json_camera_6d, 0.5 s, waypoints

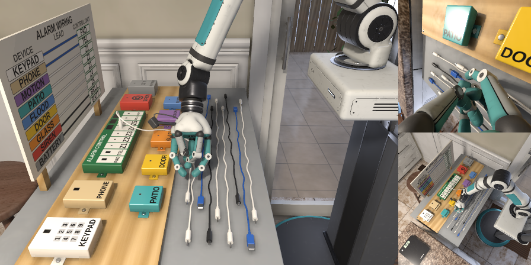R -25 98 819, -4 99 -15, 65 14 75, 19, tips 0 31 89, 14 -4 147, -1 -7 126, -8 12 147, 17 5 106. Base. Camera 1377, -1 -87 -49
{"arm": {"position": [-0.025, 0.098, 0.819], "rotation": [-0.760, 0.065, 0.646, 0.648, 0.140, 0.749], "gripper": 0.019, "thumb": [0.000, 0.031, 0.089], "index": [0.014, -0.004, 0.147], "middle": [-0.001, -0.007, 0.126], "ring": [-0.008, 0.012, 0.147], "little": [0.017, 0.005, 0.106]}, "base": [0.000, 0.000, 0.000]}

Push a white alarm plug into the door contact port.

{"arm": {"position": [-0.025, 0.118, 0.812], "rotation": [-0.656, 0.007, 0.755, 0.740, 0.199, 0.642], "gripper": 0.023, "thumb": [0.000, 0.028, 0.100], "index": [0.014, -0.004, 0.147], "middle": [-0.010, -0.013, 0.112], "ring": [-0.008, 0.011, 0.147], "little": [0.020, 0.007, 0.094]}, "base": [0.000, 0.000, 0.000]}
